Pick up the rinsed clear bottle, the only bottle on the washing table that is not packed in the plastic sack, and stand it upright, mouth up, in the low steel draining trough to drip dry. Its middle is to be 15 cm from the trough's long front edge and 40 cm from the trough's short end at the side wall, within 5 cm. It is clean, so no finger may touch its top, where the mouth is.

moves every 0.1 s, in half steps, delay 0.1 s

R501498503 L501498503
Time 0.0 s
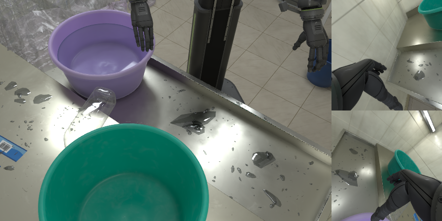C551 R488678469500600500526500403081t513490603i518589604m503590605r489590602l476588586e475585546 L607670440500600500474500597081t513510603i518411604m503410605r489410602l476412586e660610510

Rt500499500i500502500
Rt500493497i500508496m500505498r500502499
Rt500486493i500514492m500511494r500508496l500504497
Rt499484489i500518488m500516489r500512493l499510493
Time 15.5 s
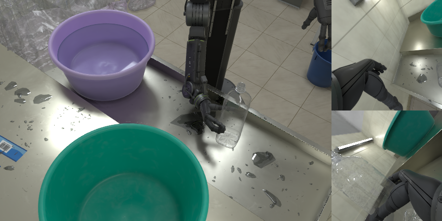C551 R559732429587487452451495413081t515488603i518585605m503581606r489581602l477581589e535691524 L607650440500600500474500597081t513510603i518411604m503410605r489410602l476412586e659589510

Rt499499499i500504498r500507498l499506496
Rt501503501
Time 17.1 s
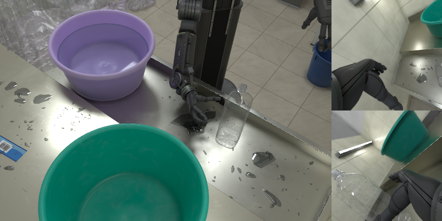C551 R545728437587487452451495413081t512479598i517598600m503599600r489600596l476596580e527695538 L607650440500600500474500597081t513510603i518411604m503410605r489410602l476412586e659589510

R481486513
hold
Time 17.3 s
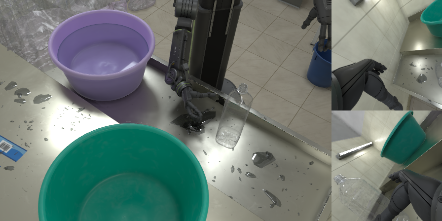C551 R541726439587487452451495413081t512479598i517598600m503599600r489600596l476596580e525695541 L607650440500600500474500597081t513510603i518411604m503410605r489410602l476412586e659589510

hold
hold
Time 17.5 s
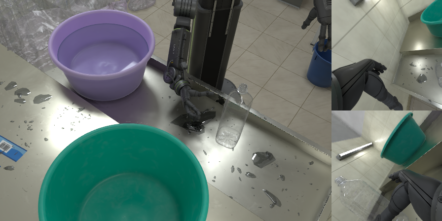C551 R540725439587487452451495413081t512479598i517598600m503599600r489600596l476596580e524695542 L607650440500600500474500597081t513510603i518411604m503410605r489410602l476412586e659589510

hold
hold
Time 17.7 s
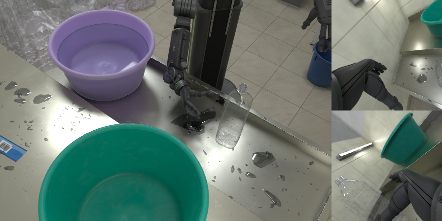C551 R540725439587487452451495413081t512479598i517598600m503599600r489600596l476596580e524695542 L607650440500600500474500597081t513510603i518411604m503410605r489410602l476412586e659589510

hold
R499500502
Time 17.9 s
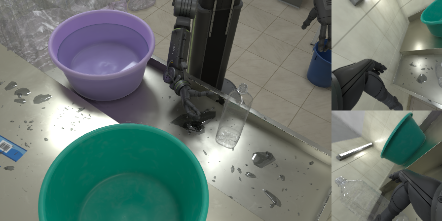C551 R540725439587487452451495413081t512479598i517598600m503599600r489600596l476596580e524695542 L607650440500600500474500597081t513510603i518411604m503410605r489410602l476412586e659589510

hold
hold
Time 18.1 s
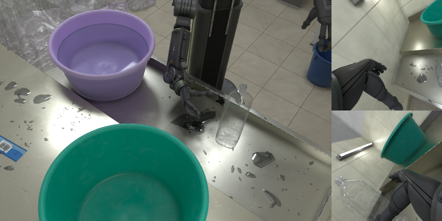C551 R540725439587487452451495413081t512479598i517598600m503599600r489600596l476596580e524695542 L607650440500600500474500597081t513510603i518411604m503410605r489410602l476412586e659589510

hold
hold
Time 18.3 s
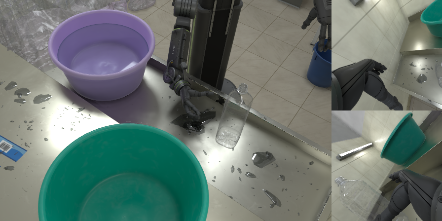C551 R540725439587487452451495413081t512479598i517598600m503599600r489600596l476596580e524695542 L607650440500600500474500597081t513510603i518411604m503410605r489410602l476412586e659589510

done
